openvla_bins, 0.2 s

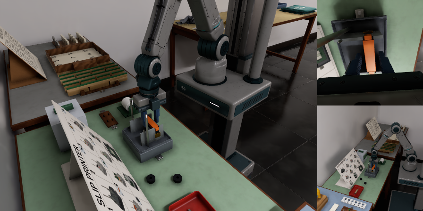R -30 59 831, 2 84 55, 85 -31 43, 38. Base. Camera 610, -2 -83 -55

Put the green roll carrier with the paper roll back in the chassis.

129 117 123 128 131 130 88 128 128 128
